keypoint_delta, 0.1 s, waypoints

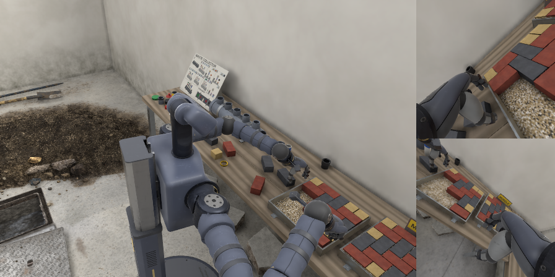R 398 864 688, 0 100 1, 83 0 55, 55, tips 15 12 125, 24 82 125, 6 81 126, -10 40 66, -22 39 60. L 446 1005 1146, 9 100 4, -91 9 -41, 65, tips 15 -7 124, 24 -87 125, 6 -87 125, -10 -40 66, -22 -39 59. Base. Camera 1875, 1 56 83, 100 -2 0

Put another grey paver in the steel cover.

R500500501496500496504501501t500499500i500501500m500501500r500501500l500500500 L488509568486495499482507488t500499500i500500500m500499500r500499499l500500500 B500500500
